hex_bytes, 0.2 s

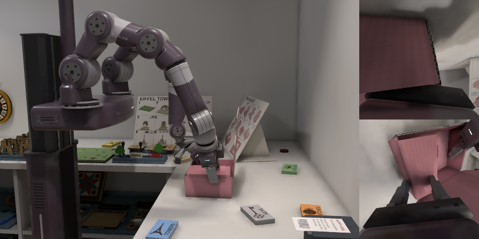R 109 363 1246, 21 84 49, 14 -53 84, 55. L 139 414 1466, 69 72 6, 16 -23 96, 24. Base. Camera 1208, 0 15 99, 100 2 0

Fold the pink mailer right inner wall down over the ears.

8197DD876A7F8057BD72F802804800800800800C8C800800800
